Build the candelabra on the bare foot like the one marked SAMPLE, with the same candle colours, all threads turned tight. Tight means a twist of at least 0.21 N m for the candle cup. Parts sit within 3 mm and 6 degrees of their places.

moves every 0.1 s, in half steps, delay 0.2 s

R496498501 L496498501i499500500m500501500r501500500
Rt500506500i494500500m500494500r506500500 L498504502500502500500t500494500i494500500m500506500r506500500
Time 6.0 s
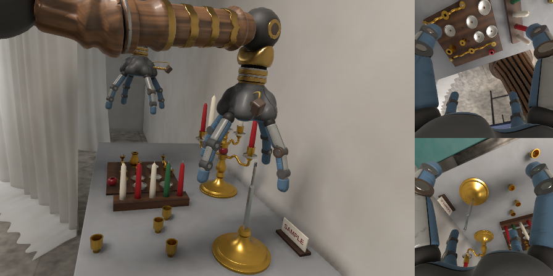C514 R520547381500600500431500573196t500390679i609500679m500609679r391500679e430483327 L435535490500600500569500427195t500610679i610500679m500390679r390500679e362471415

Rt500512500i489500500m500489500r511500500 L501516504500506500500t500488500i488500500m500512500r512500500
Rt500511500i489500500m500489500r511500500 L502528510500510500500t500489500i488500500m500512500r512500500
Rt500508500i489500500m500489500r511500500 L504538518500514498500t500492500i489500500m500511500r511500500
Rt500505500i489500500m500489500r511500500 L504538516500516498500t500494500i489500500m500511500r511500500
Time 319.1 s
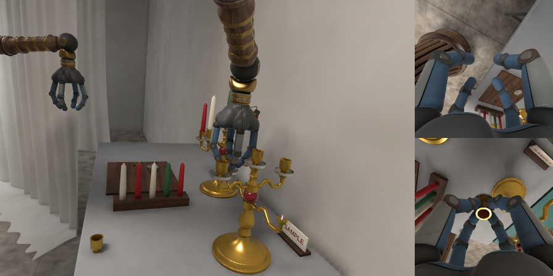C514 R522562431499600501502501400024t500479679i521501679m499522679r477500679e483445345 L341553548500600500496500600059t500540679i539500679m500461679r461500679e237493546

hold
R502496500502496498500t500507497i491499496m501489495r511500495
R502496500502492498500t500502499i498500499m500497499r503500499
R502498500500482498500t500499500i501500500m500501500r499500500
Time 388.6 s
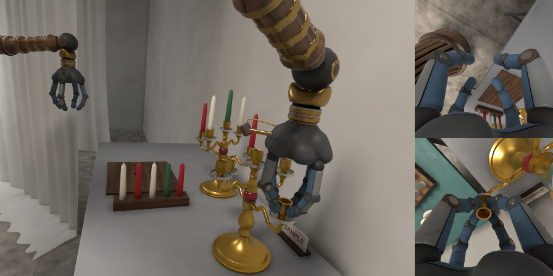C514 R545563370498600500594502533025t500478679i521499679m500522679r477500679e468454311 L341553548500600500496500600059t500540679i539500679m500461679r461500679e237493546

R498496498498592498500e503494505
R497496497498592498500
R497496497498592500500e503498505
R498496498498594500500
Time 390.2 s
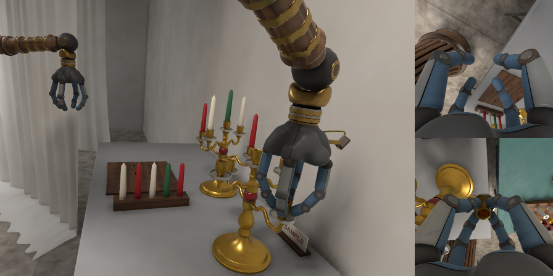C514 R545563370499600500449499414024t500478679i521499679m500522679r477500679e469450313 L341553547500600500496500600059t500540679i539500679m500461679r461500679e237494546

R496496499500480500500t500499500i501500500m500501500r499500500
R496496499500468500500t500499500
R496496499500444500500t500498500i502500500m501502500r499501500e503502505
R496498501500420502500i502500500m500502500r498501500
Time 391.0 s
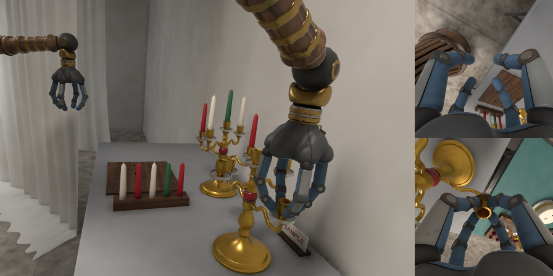C514 R545563370498600500509500400032t500474679i525500679m500525679r474500679e469452312 L341553547500600500496500600059t500540679i539500679m500461679r461500679e237493546

R496500501502410500500e503510503
R498496500502410500500
R498494500500408500500e503504505
R498496500500408500500
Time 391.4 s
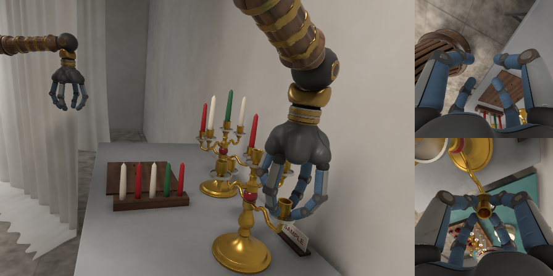C514 R545563369499600500571501430039t500470679i530500678m500529679r471500679e468452312 L341553547500600500496500600059t500540679i539500679m500461679r461500679e237493546

R496498501502410500500e506504507
R496498499502410500500
R498496498502410500500e506504507
R498498500500410500500
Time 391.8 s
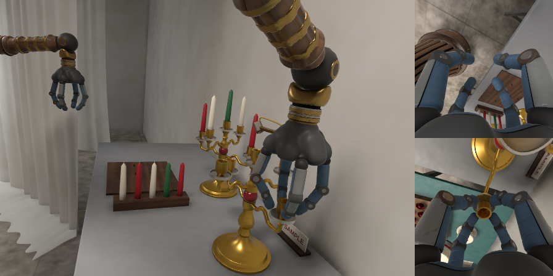C514 R545563370499600500600501493039t500470679i530500678m500529679r471500679e468453311 L341553547500600500496500600059t500540679i539500679m500461679r461500679e237494546

R498498500500410500500
R496498501502410500500e503508503
R498498500502410500500
R498496500500408500500e504504507
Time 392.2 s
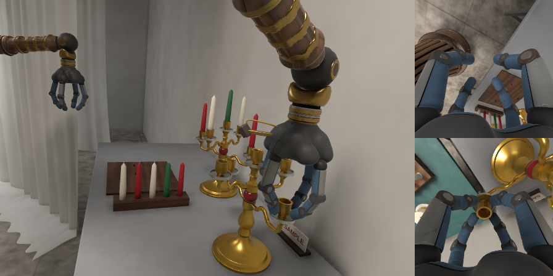C514 R545563370499600500580501559039t500470679i530500678m500529679r471500679e468454311 L341553547500600500496500600059t500540679i539500679m500461679r461500679e237493546

R496496501500408500500e506500509
R496498501502410500500
R496500499502410500500e503504503
R498496498500410500500
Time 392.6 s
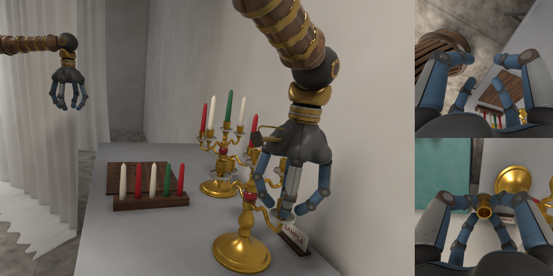C514 R545562370499600500522501597039t500470679i530500678m500529679r471500679e468454311 L341553547500600500496500600059t500540679i539500679m500461679r461500679e237493546

R498496500500410500500e501502504
R496498501502410500500
R496498501502410500500e500502502
R498498498502410500500
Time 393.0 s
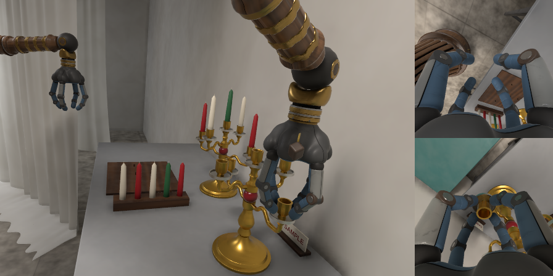C514 R545562370499600500454500589039t500470679i530500678m500529679r471500679e468455311 L341553547500600500496500600059t500540679i539500679m500461679r461500679e237493546

R498496498500434500500
R498498498500472500500
hold
hold
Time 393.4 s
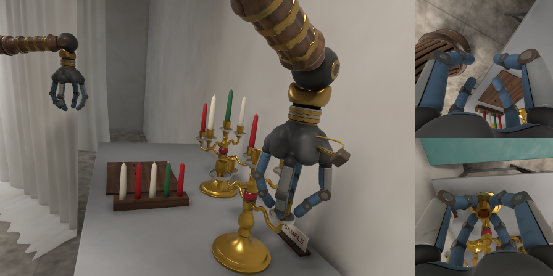C514 R545563369498600500411499545039t500470679i530500678m500529679r471500679e467456311 L341553547500600500496500600059t500540679i539500679m500461679r461500679e237493546

Rm500499500
R496496501500502500500t500505500i496500500m500495500r505500500
R496496501500504500500
R498498500500508500500t500505500i496500500m500495500r505500500e506494509
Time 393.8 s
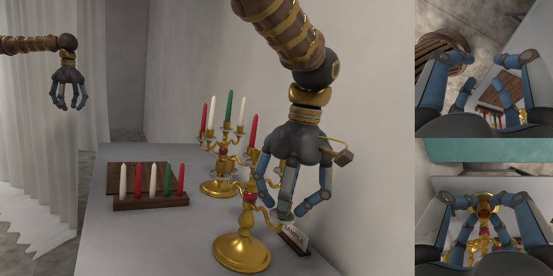C514 R545563369498600500410498543039t500471679i530500678m500529679r471500679e467456310 L341553547500600500496500600059t500540679i539500679m500461679r461500679e237493546

R498498500500518500500t500505500i496500500m500495500r505500500
R498496500500548498500t500504500i496500500m500495500r505500500
R496498499498576498500t500499500i496500500m500499499r505500500e500500502
R496498499498588500500t500502499i498500499m499496498r503500499
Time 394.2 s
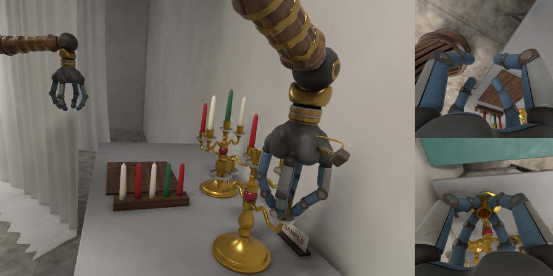C514 R545563370498600500416499554027t500477679i525500679m500524680r476500679e468455311 L341553547500600500496500600059t500540679i539500679m500461679r461500679e237493546

R498498498498592500500t500508496i491500495m499488494r511500494e506500509
R498498498498592500500t500514493i483501491m499480490r519500489
R496498499500592500500t500516491i480501488m500476487r523499486e503500503
R496496499500592500500t500515492
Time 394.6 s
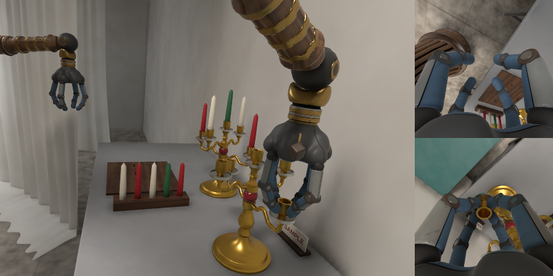C514 R545563370499600500469500595025t500478679i523499678m500523679r478500679e468455311 L341553547500600500496500600059t500540679i539500679m500461679r461500679e237493546

R496496499498590500500i481501489e506496509
R498496500498590500500
R498496500498592500500e504498507
R496496499498592498500
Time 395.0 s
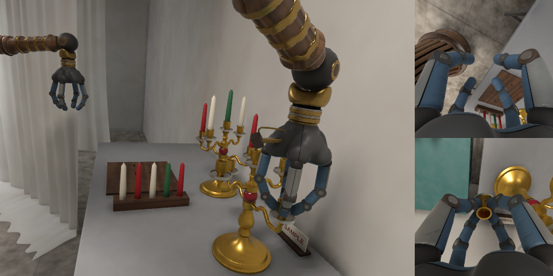C514 R545563370498600500538501593024t500479678i522500678m500522679r478500679e468455311 L341553547500600500496500600059t500540679i539500679m500461679r461500679e237493546

R496496499498592498500e506496507
R498496498500592500500
R498496498500592500500e503496505
R498496498498592500500
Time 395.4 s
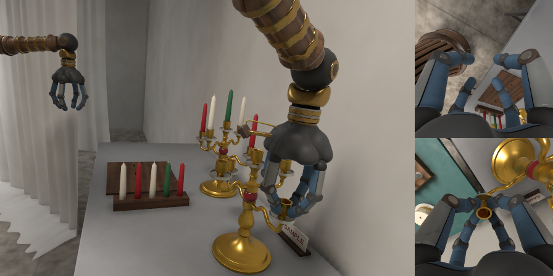C514 R545563370499600500589501545024t500478678i522500678m500522679r479500679e468454311 L341553547500600500496500600059t500540679i539500679m500461679r461500679e237493546

R498496500498590500500
R498494500498590500500e506496509
R496496499498592500500
R498496498498592498500m498478488e503496505
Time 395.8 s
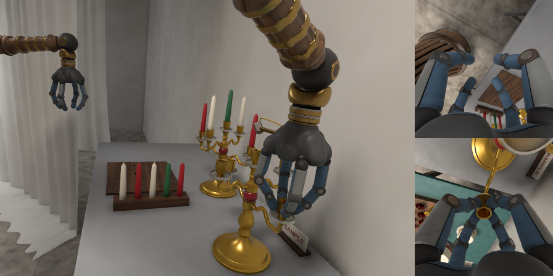C514 R545563370498600500597502476024t500478678i522499678m501522679r479500679e468454311 L341553547500600500496500600059t500540679i539500679m500461679r461500679e237493546

R498494500500592498500i482502490m498479488r521498488
R498494500500592500500t500511494i486504493m496484492r516497491e503496505
R498496498498586500500t500513493i484506492m494481490r519495490
R498496498498554500500t500512494i486508493m492484492r516493491
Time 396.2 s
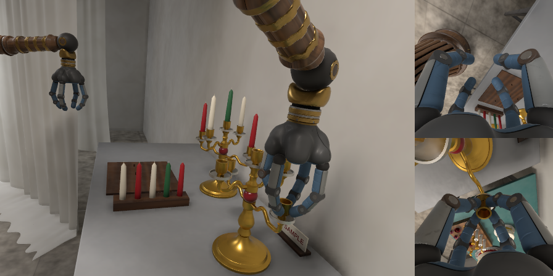C514 R545563370499600500558501419024t500478679i522495678m504522679r479503679e468453311 L341553547500600500496500600059t500540679i539500679m500461679r461500679e237493546

Ri485508492m492483491r517492490
Rt500514492i483508491m491481489r519491489
Rt500516491i481509489m491479488r521491487
Rt500512494i486504493m493484492r516493492
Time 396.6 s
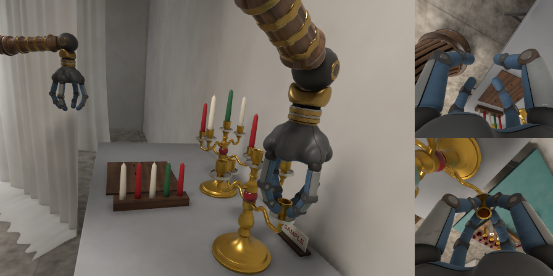C514 R545563370498600500530500405024t500478679i522496678m504521679r479503678e468452312 L341553548500600500496500600059t500540679i539500679m500461679r461500679e237493546

R498494500t500504499i495502498m498494498r506498498
Rt500499500i501500500m500501500r499500500
Rt500499500i501500500m500501500r499500500
Rt500498499i502500499m500502499r498500499
Rt500498499i502500499m500502499r498500499
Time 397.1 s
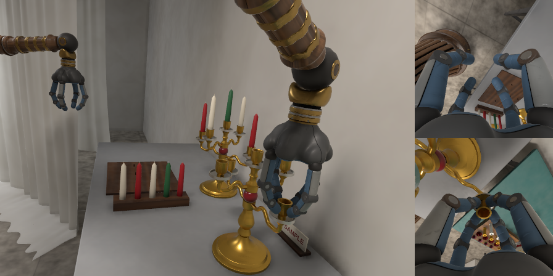C514 R545563370498600500530500405026t500477679i523496678m505522679r478504679e468452312 L341553547500600500496500600059t500540679i539500679m500461679r461500679e237493546

Rt500495499i506501500m499507499r494499499
Rt500493500i507503501m497508500r492498500
Rm497507501r494497501
Rt500498500i503503501m497504501r496498501
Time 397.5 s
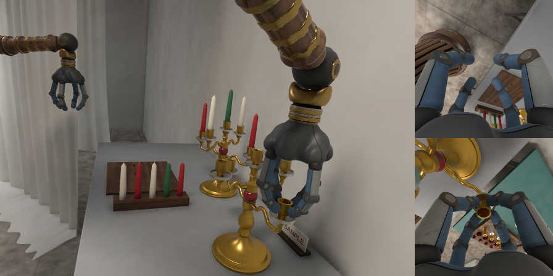C514 R545562370498600500530500404032t500473678i526496677m504525678r475503678e468452312 L341553547500600500496500600059t500540679i539500679m500461679r461500679e237493546

hold
R496496499r499499500
R496492499
R498476500e500482502
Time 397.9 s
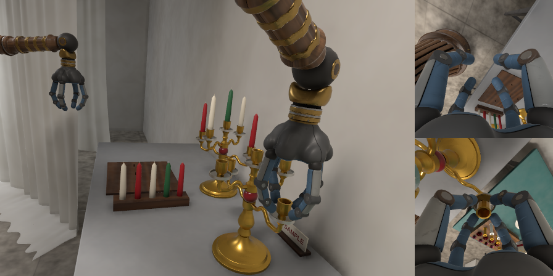C514 R545562370498600500530500404044t500468679i531500679m501532679r469501679e468452312 L341553547500600500496500600059t500540679i539500679m500461679r461500679e237493546

R495458503e502472502
R476444514500494500500e497460495
R455438527500488500500
R439438537500484498500
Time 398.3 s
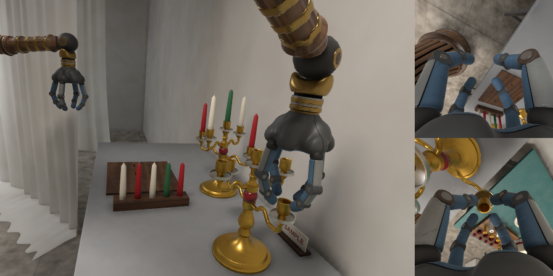C514 R544556370498600500530500405044t500468678i531500679m500532679r468500679e468448311 L341553547500600500496500600059t500540679i539500679m500461679r461500679e237493546

R424448544500482500500
R421454551500484502500e493462495
R425460556500484502500e499466504
R427472566500484502500e508474517
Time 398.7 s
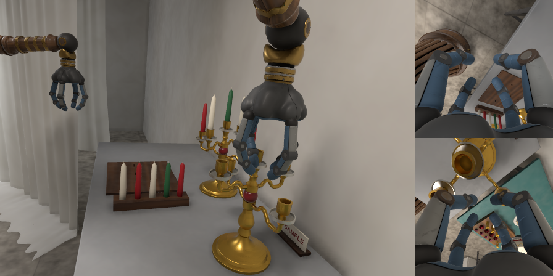C514 R530544379500600499542500409044t500468678i531500679m500532679r468500679e465438307 L341553547500600500496500600059t500540679i539500679m500461679r461500679e237493546

R433484573500484502500
R443500581500484502500
R450512587502484500500e532512548
R453522589502484500500e536516559
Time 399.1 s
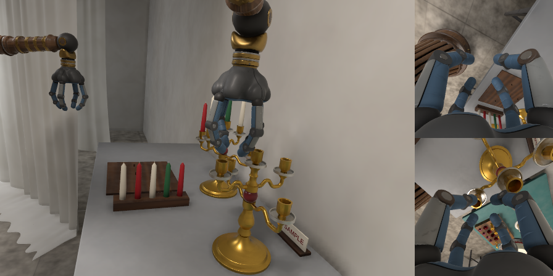C514 R515539394500600499553500415044t500469678i531500679m500532679r468500679e466432309 L341553548500600500496500600059t500540679i539500679m500461679r461500679e237493546

R455526588500484502500e537522563
R454528586500484502500e536526566
R454530584502484500500e531524565
R453530583502484500500
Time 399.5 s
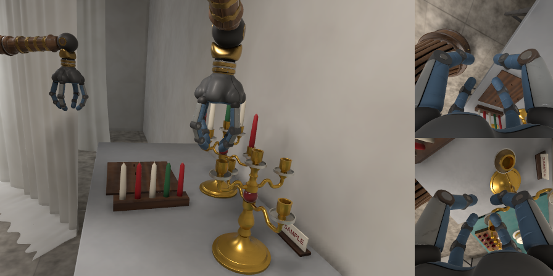C514 R506545414499600499563500422044t500468678i531500679m500532679r468500679e473435321 L341553548500600500496500600059t500540679i539500679m500461679r461500679e237493546

R453530583500484500500
R458532584500484498500e528532580
R460536585502484500500e523532583 Le504500501
R462538587502484500500e521534583
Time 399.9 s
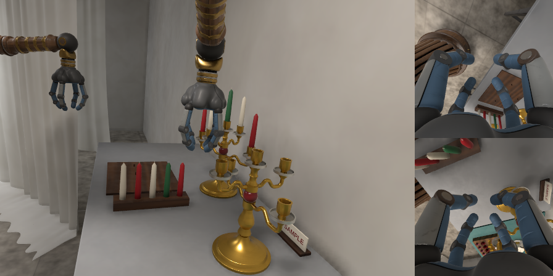C514 R496552433500600499572500431044t500469678i531500679m500532679r468500679e480441336 L341553548500600500496500600059t500540679i539500679m500461679r461500679e237494546

R464538584502484500500e515538585
R467536581502482498500e511532586
R467544573502484500500e506544581
R479542550502488500500e502536555
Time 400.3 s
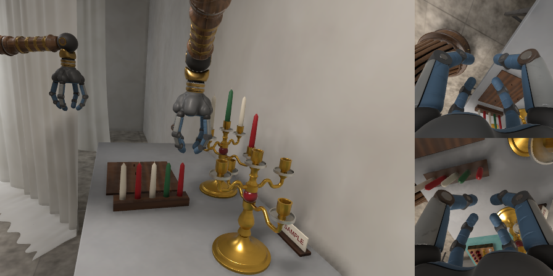C514 R488561453500600499580500440044t500469678i531500679m500532679r468500679e484448355 L341553548500600500496500600059t500540679i539500679m500461679r461500679e237493546

R489536523502492500500
R495520505
hold
hold
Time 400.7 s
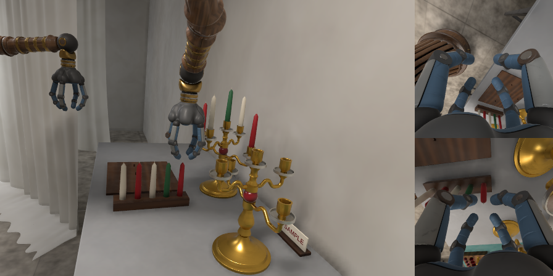C514 R484570463500600499585500447044t500468678i531500679m500532679r468500679e485455367 L341553548500600500496500600059t500540679i539500679m500461679r461500679e237494546

R500498498
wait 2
R500500498
R502500498
hold
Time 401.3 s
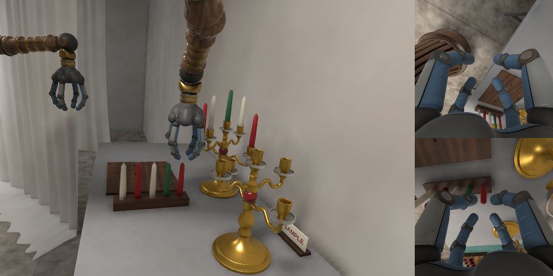C514 R484570463500600500585500447044t500469678i531500679m500532679r468500679e485456367 L341553548500600500496500600059t500540679i539500679m500461679r461500679e237494546

hold
hold
R500512498t500501500i499500500m500499500r501500500
R499530496t500503499i494500498m500494498r506500498
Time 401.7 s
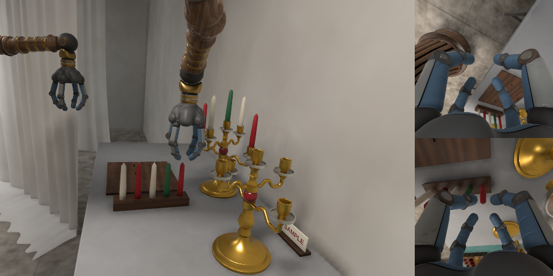C514 R485570463500600500585500447044t500469678i531500679m500532679r468500679e485456367 L341553548500600500496500600059t500540679i539500679m500461679r461500679e237494546

R497550497t500501500i498500500m500498500r502500500
R497564497t500502500i497500499m500497499r503500499e495540515
R497568497t500507497i491500496m500490496r510500496e494540520
R497562497t500500501i501500500m500501500r499500500e493540516
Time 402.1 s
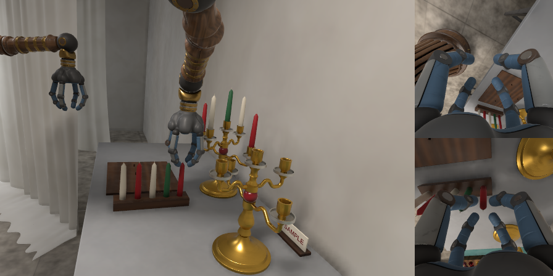C514 R484578463500600500585500447039t500470678i528500678m500529678r471500678e485461368 L341553548501600500496500600059t500540679i539500679m500461679r461500679e237494546

R497546497t500503499i495500498m500494498r505500498
R499530496t500498502i504500503m500504503r496500503
R500512498t500502499i498500500m500498500r502500500
R498502498t500498501i503500502m500504502r497500502
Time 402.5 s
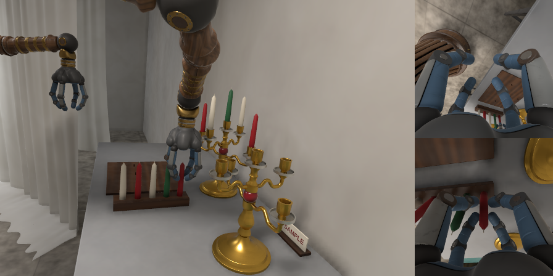C514 R484591462500600500585500447031t500474678i524500676m500524676r476500676e484469371 L341553548500600500496500600059t500540679i539500679m500461679r461500679e237494546

Rt500499501
hold
Rt500502501i499500501m500498501r501500501
Rt500505500i496500500m500496500r504500500
R500498498500498500500t500506500m500495500r505500500
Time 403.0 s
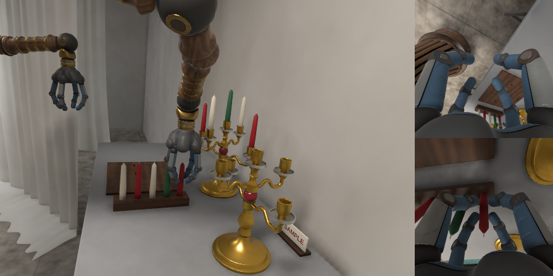C514 R484592462500600500585500447036t500472679i527500678m500527679r473500678e483470371 L341553548500600500496500600059t500540679i539500679m500461679r461500679e237494546

Rt500506500i495500500m500494500r505500500
Rt500505500i496500500r505500500
Rt500506500i496500500m500494500r505500500
Rt500506500i495500500m500494500r505500500
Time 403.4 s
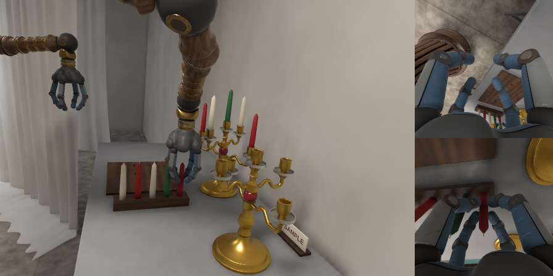C514 R484592462500600500585500448025t500479679i523500679m500523679r477500679e483470371 L341553548500600500496500600059t500540679i539500679m500461679r461500679e237494546

Rt500506500i495500500m500494500r505500500
Rt500500499i495500500m500499499r506500500
Rt500505497i496500498m500493496r505500497
Rt500511494i488500493m499485492r513500492
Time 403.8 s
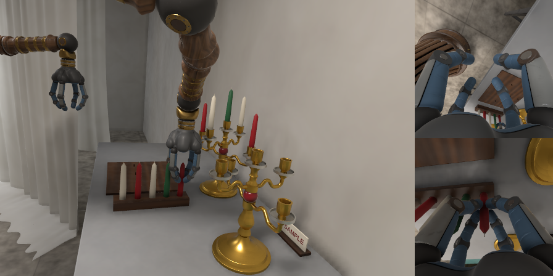C514 R484592462500600500585500448015t500484680i518500679m500518680r482500680e483470371 L341553548500600500496500600059t500540679i539500679m500461679r461500679e237493546

Rt500516491i481500487m499477487r520500487
R500496498t500517490i478500486m500475485r522500486
R500476498i479500487
R501452496t500516491e505472497
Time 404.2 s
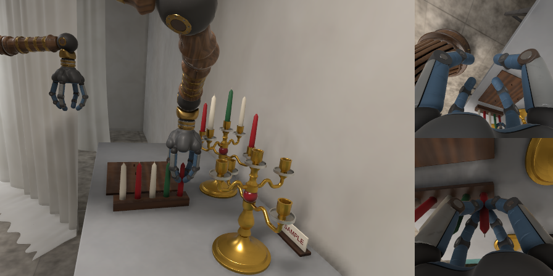C514 R484592462500600500585500448013t500485679i516500678m500517679r484500679e483470371 L341553548500600500496500600059t500540679i539500679m500461679r461500679e237494546

R509432484500502500500e508454480
R519416467e507448466
R531416448500500500500e504442444
R538422434e499444434
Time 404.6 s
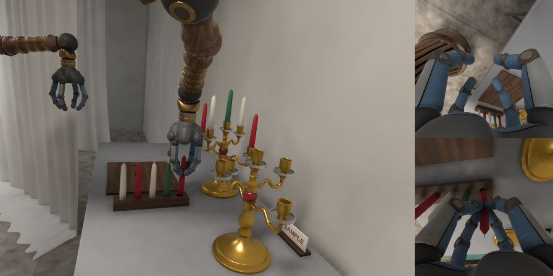C514 R485583461500600500585500447013t500485679i516500678m500517679r484500679e484464368 L341553548500600500496500600059t500540679i539500679m500461679r461500679e237494546

R543428429e495450431
R545428426e491452432
R543430427e487452433
R542432425e484452440
